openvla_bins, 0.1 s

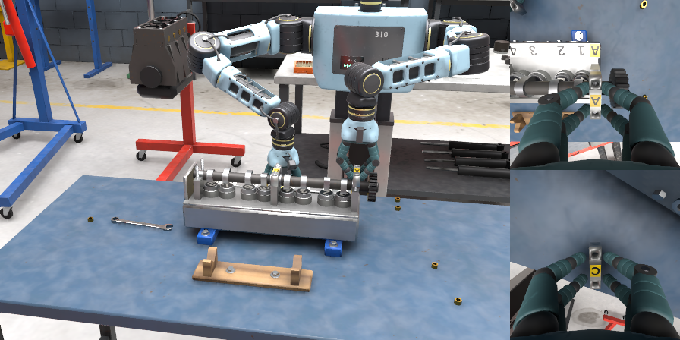R 78 57 1545, 1 91 42, -97 11 -23, 23, tips 19 -20 131, 19 19 131, -19 19 131, -19 -19 131. L 240 4 1288, 1 91 41, 98 7 -17, 9, tips 19 13 130, 19 -12 130, -19 -12 130, -19 14 131. Base. Camera 1516, -1 -91 -41

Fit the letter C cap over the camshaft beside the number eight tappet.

128 128 128 128 128 128 52 128 128 128 128 128 128 128 128 128 128 128 128 128 129 129 128 128 128 0 128 128 128 128 128 128 128 128 128 128 128 128 128 128 128
